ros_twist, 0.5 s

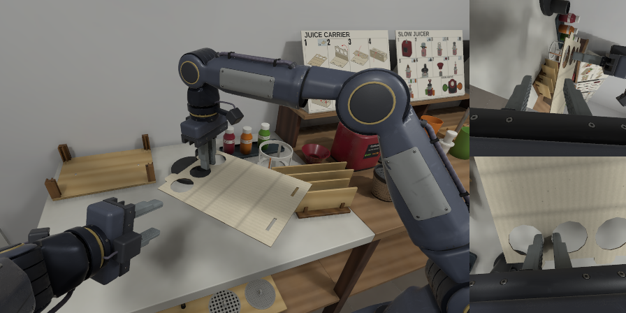R 552 11 202, -5 -3 -100, -41 91 -1, 14. L 439 183 202, 47 -78 -42, 29 -31 91, 46. Base. Camera 91 246 569, 69 -46 -56, -53 -84 5

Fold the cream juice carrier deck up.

right_twist: {linear: {x: -0.032, y: 0.045, z: 0.007}, angular: {x: -0.01, y: 0.03, z: 0.28}}
right_gripper: {position: 0.000}
left_twist: {linear: {x: 0.008, y: -0.014, z: -0.004}, angular: {x: -0.02, y: -0.01, z: 0.00}}
left_gripper: {position: 0.046}
cmd_vel: {linear: {x: 0.000, y: 0.000}, angular: {z: 0.000}}
